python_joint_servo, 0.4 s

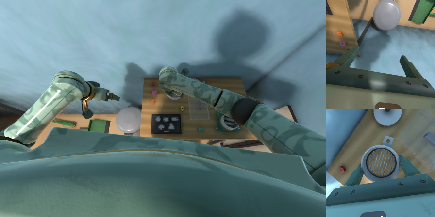R joints 50 4 -77 74 57 -106 -48, 474 -18 78, 31 -17 -94, -50 -86 0, 89. L joints -6 46 -10 132 65 -105 68, 352 309 162, 33 -1 -94, 0 100 -1, 110. Torso joints 368. Base. Camera 113 7 670, 39 4 -92, 12 -99 0
right.servo_j([0.872, 0.072, -1.342, 1.298, 0.997, -1.852, -0.836])
right.gripper.move(0.089)
left.servo_j([-0.099, 0.797, -0.177, 2.304, 1.129, -1.834, 1.188])
left.gripper.move(0.110)
torso.move(0.368)
base.move(0.000, 0.000, 0.000)

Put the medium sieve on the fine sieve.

right.servo_j([0.891, 0.441, -1.344, 1.820, 1.136, -1.935, -1.008])
right.gripper.move(0.079)
left.servo_j([-0.098, 0.798, -0.177, 2.307, 1.131, -1.838, 1.192])
